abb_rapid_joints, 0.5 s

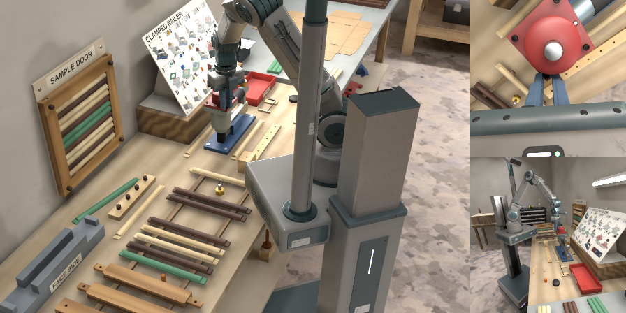R joints -68 31 -51 119 33 45 -19, 441 188 191, 0 0 -100, 25 -97 0, 12. Torso joints 533. Base. Camera -1114 654 1179, 77 -24 -59, -31 -95 -1
MoveAbsJ [-67.6,30.5,-50.7,119.4,33.5,45.2,-18.5], vmax, fine, tool0;
g_MoveTo 12.1;
Set_torso [532.5];
Set_base [0.0,0.0,0.0];

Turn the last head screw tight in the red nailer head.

MoveAbsJ [-66.2,29.7,-49.1,119.4,32.2,44.8,-24.0], vmax, fine, tool0;
g_MoveTo 0.1;
